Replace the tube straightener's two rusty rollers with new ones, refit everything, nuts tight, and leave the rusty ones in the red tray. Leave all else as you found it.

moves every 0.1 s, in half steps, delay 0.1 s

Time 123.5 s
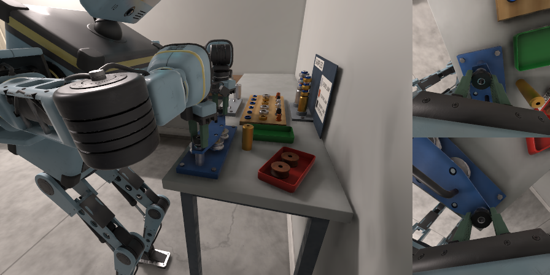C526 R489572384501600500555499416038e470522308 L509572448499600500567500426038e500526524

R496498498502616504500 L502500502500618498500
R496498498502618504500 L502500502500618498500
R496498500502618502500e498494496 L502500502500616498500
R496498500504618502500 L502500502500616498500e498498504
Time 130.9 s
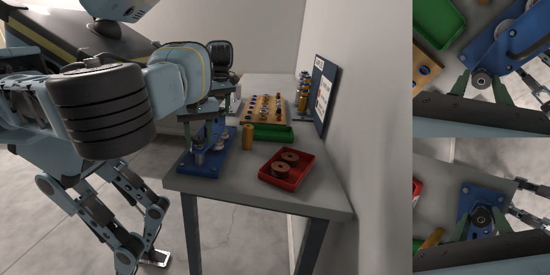C526 R489572383500600500402500479047e470519308 L509572448500600501407500464047e500527524

R500500500500406498500 L500500500500406500500e500494500
R500500500500388498500 L500500500498386500500
R500500500498384498500e502504502 L500500500500382500500
R500500500498382498500 L500500500500384500500
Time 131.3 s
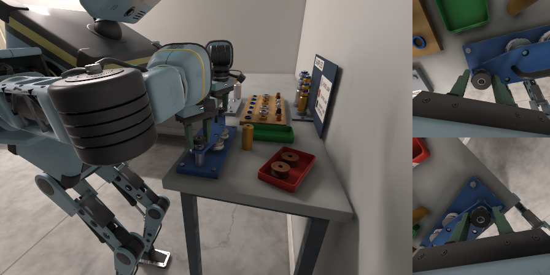C526 R489572383500600500438500422047e470521308 L509572448500600500451500413047e500527524

R500500500500382498500 L500500500500384500500
R500500500500384500500e500502500 L500500500500382500500e500494500
R500500500498384498500 L500500500500382500500
R500500502500382498500 L500500500500384500500
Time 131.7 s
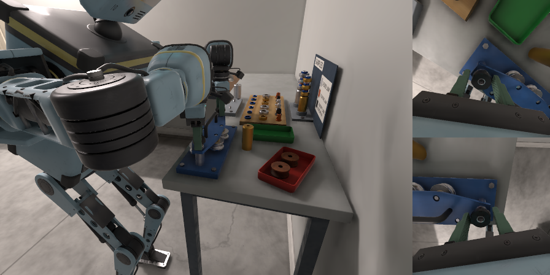C526 R489572383500600500521500402047e470522308 L509572448500600501536501407047e500526524

R500500502500382500500 L500500500500384500500e500496500
R500500500498384498500 L500500500500382500500
R500500498498384498500 L500500500498382500500
R500500500500382498500e500502500 L500500500500382500500e498494504
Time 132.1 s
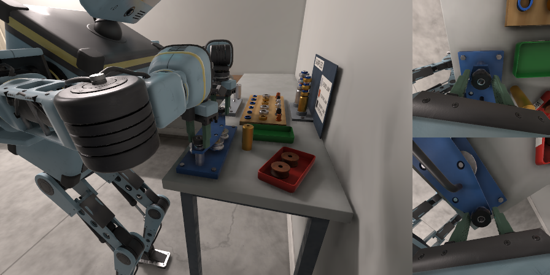C526 R489572384500600500589500454047e470524308 L509572448500600500595500469047e500526525

R500500500500382498500 L500500500500384500500
R500500500500384498500 L500500500500384500500
R500500500498384498500 L500500500500382500500
R500500500498382498500e502500502 L500500500500382500500e498494502
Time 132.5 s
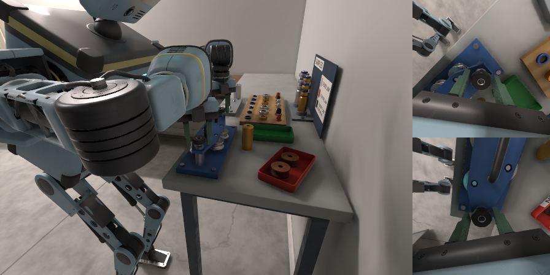C526 R489572384500600500592500540047e470525308 L509572448500600500585500553047e500525525

R500500500500382500500 L500500500500384500500
R500500500500384500500 L500500500500384500500
R500500500500384498500 L500500500500382500500
R500500500500382498500e500500500 L500500500500382500500e500494500
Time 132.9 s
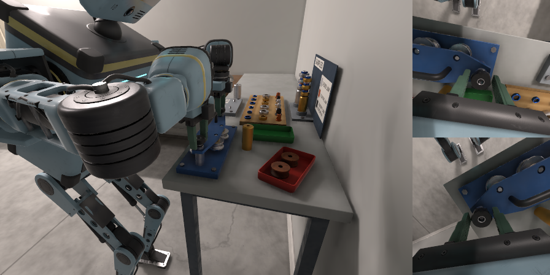C526 R489572384500600500528500596047e470526309 L509572448500600500513500599047e500525525

R500500500500382498500 L500500500500384500500
R500500500500384498500 L500500500500384500500
R500502500500388498500 L500500500500388500500e500496500
R500500500500410498500 L500500500500410500500
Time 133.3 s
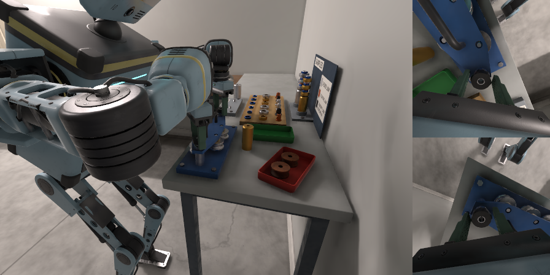C526 R489572384500600500444500583047e470527309 L509572448500600500432500573047e500524525

R500500500500436498480 L500500500500436500480
R500500500500466500500 L500500500500466502500
hold
L500500500
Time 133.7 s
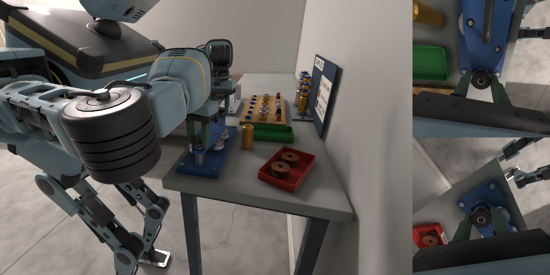C526 R489572384500600500416500554038e470527309 L509572448500600500409500540039e500524525

hold
hold
R500500500500550500500e500492500 L500500500500550500500
R500500500500598502500 L500500500500598500500
R500500500500616502500 L500500500500616500500e500496500
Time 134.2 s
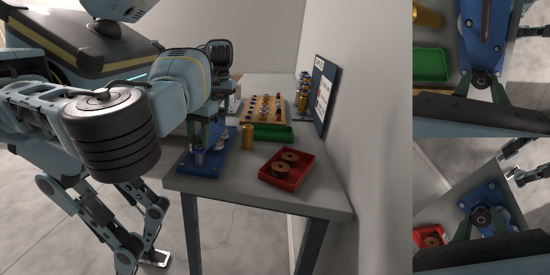C526 R489572384501600500432500573038e470526309 L509572448500600500422500562038e500524525

R500500500500618502500 L500500500500616500500
R500500500502618502500e498494496 L500500500500616500500
R500500500502616502500 L500500500500618500500
R500500498502616502500 L500500502500618500500
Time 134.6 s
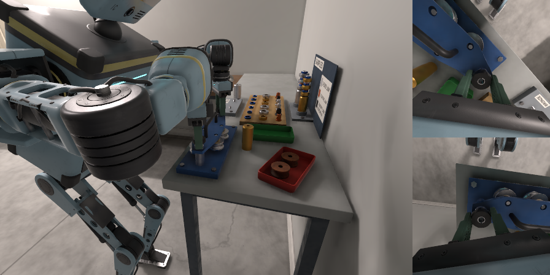C526 R489572384501600499513501599038e471525309 L509572448500600500497500600038e500524525

R500500498502618502500e498496498 L500500502500618500500
R500500498502618502500 L500500502500618500500
R500500498502618500500 L500500502500616500500e498496504
R500500498500618500500 L500500502500616498500
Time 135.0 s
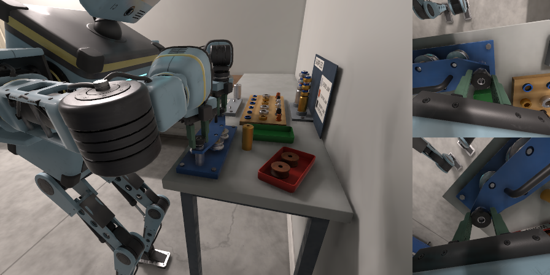C526 R489572384500600500585500553038e470525309 L509572448500600500576500565038e500525524

R500500498500618502500e500492500 L500500502500618498500
R500500498502618502500 L500500502500618500500
R498500498502616502500 L500500502500618500500
R498500498500616502500e498492498 L500500502500618498500e500498500
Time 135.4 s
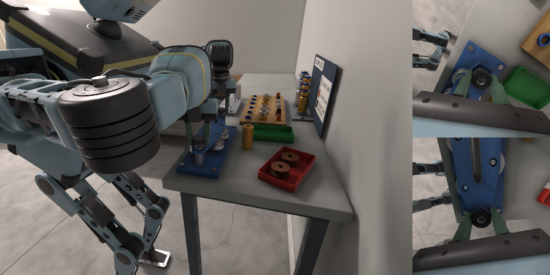C526 R489572384501600500595499468038e470524308 L509572448500600500598500483038e500526524

R498500498500618504500 L500500502500616498500
R498500498502618504500 L500500502500616498500
R498500498502618504500e498492496 L502500502500618498500e498502500
R498500498502618502500 L502500502500618498500
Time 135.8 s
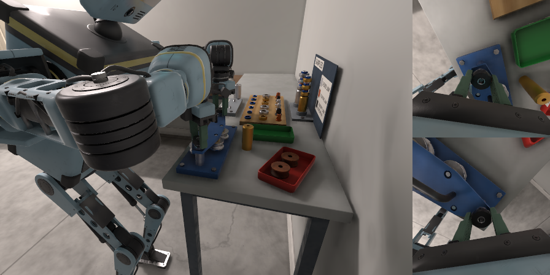C526 R489572384501600499535499406038e470522309 L509572448500600500549500413038e500526524

R498500500504618502500 L502500502500616498500
R498500500504616502500 L502500502500616500500e498498504
R498500500504616502500 L502500502500618500500
R498500500502618500500e498490498 L502500500500618500500
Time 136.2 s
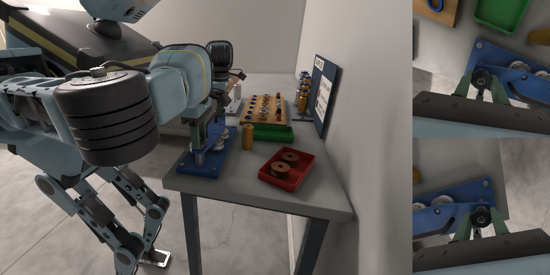C526 R489572383500600499450499413038e470521309 L509573448500600500464500407038e500527524

R498500500502614500500 L502500500500612500500
R498500500502590500500 L502500500500590500500
R498498500502562500510 L500500500500564500510e498494504
R498498502502532500500 L500500500500534500500
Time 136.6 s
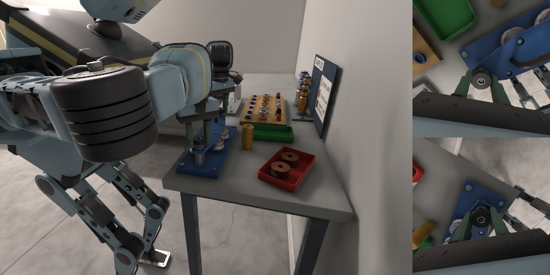C526 R489573383500600499405500470038e470520308 L509573448500600500410500456041e500527524

R500500502502510500500
R500502500
R500500500500492500500 L502500500500492500500
R500500500500454498500 L500500500500454500500
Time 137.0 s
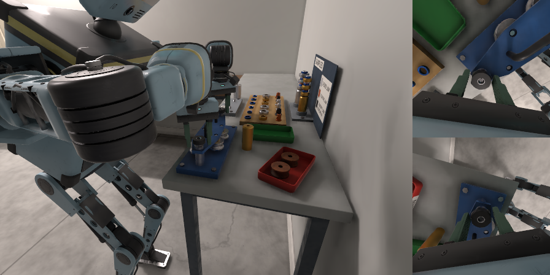C526 R489572383500600500402500478048e470520308 L509573448500600500407500464048e500527524

R500500500500414498500 L500500500500414500500
R500500500498396500500e502502502 L500500500500394500500
R500500500498392500500 L500500500500390500500
R500500500500390498500 L500500500500392500500e500496502
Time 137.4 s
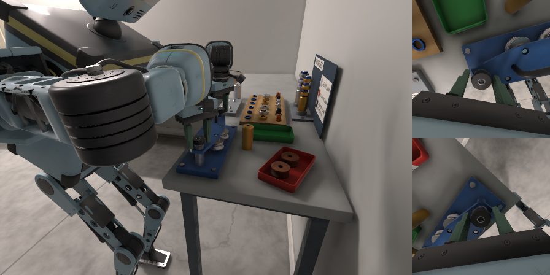C526 R489573384500600500434500425048e470521308 L509573448500600500447500415048e500527524

R500500500500390498500 L500500500500392500500
R500500500500392498500e500502500 L500498500500390500500
R500500500500392500500 L500500500498390500500
R500500500498392500500 L500500500500392500500e500494500
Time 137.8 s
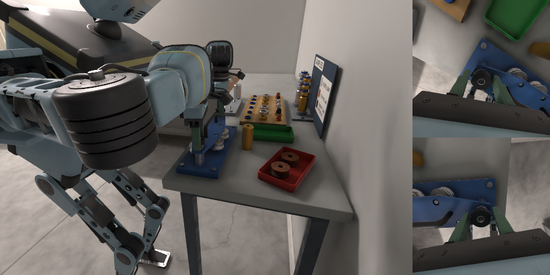C526 R489572384501600500510500400048e470522308 L509572448500600500525500403048e500527524

R500500500498390498500 L500500500500392500500
R500500500500390498500 L500500500500392500500
R500500500500392498500e498502500 L500500500500392500500e500496504
R500500500500392498500 L500500500500392500500
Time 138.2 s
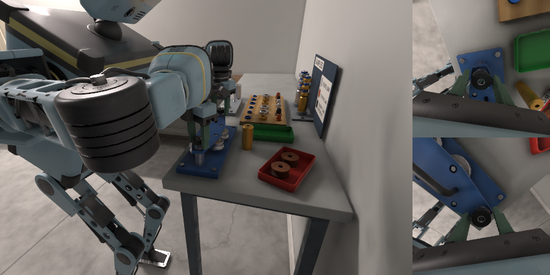C526 R489572384500600500580500440048e470524308 L509573448500600500588500452048e500526524

R500500500498392498500 L500500500500390500500
R500502498498392498500 L500500500500390500500
R500500500500392498500 L500500500500392500500e500494500
R500500500500390500500e500498500 L500500500500392500500
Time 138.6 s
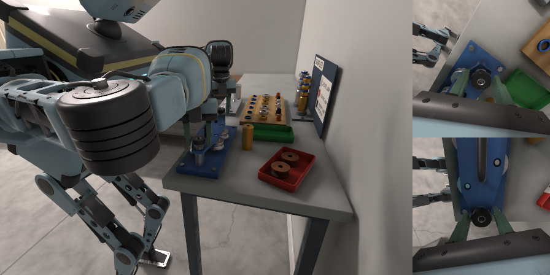C526 R489573383501600500599499517048e470525308 L509573448500600500595500532048e500525525

R500500500498390500500 L500500500500392500500
R500498500500392498500 L500500500500390500500
R500500500500392498500 L500500500500390500500
R500500500500392498500 L500500500500392500500e500496498
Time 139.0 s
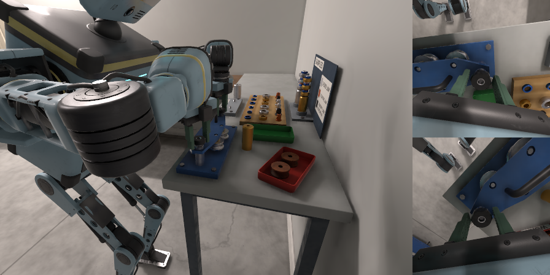C526 R489572384500600500563500578048e470525308 L509573448500600500550500586048e500525525

R500500500500396498500 L500500500500396500500
R500500500500414498500e500498502 L500500500500414500500
R500500500500438500474 L500500500500440500473
R500500500500468500500 L500500500500468500500
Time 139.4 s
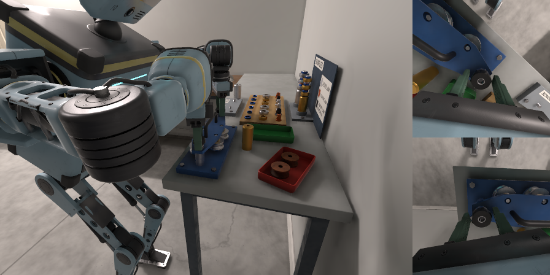C526 R489572384500600500488500599047e470526308 L509573448500600500473500596047e500524525

R500502500500490500500
hold
R500502498498508500500 L500500502500508500500
R500502498500548500500 L500500502500546500500
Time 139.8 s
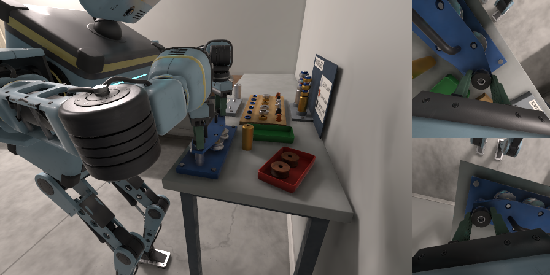C526 R489572384500600500479500598038e470526309 L509573448500600500465500594039e500525525

R500502498500590502500 L500500502502588500500e500496502
R500502498500608502500 L500500502502610500500
R500502498500612502500e500492500 L500500502500614500500
R500502498500614502500 L500500502500614498500
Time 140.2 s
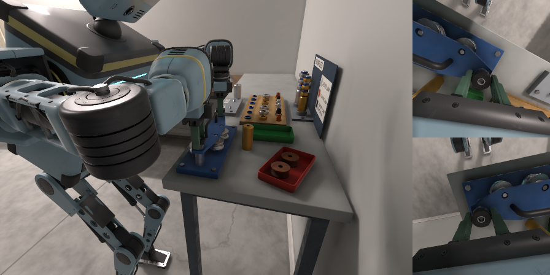C526 R489572384501600500542500591038e470525309 L509573448500600500528500596039e500525525

R500502498500614502500 L500500502500614498500
R500502498500614502500e498496498 L500500502502614500500e502498502
R500502498502614502500 L500500502502614500500
R498502498502614502500 L500500502502614498500
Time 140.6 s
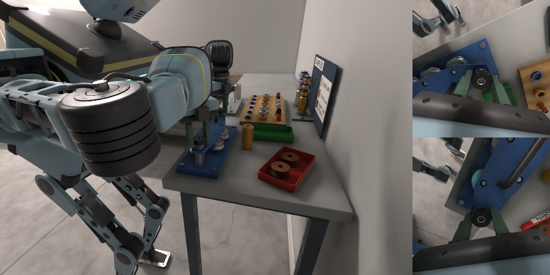C526 R489572384501600500596499529038e470525308 L509573448500600500590500543039e500525525

R498502498500614502500e500496500 L500500502500614498500
R498502498500614504500 L500500502500614498500
R498502498502614504500e498492498 L500500502500614498500e500498498
R498502498502614504500 L500500502500614498500
